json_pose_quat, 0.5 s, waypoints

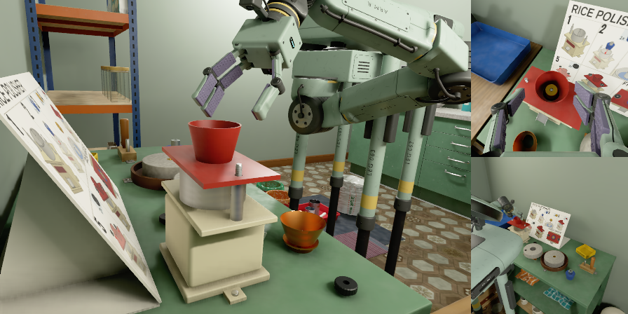R 697 232 1089, 65 18 -74, 26 -96 0, 86. Base. Camera 965 590 1135, -60 -76 -26, -79 61 5
{"arm": {"position": [0.697, 0.232, 1.089], "rotation": [0.047, -0.923, -0.124, -0.360], "gripper": 0.086}, "base": [0.000, 0.000, 0.000]}

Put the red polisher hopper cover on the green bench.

{"arm": {"position": [0.726, 0.236, 1.064], "rotation": [0.049, -0.921, -0.120, -0.367]}}
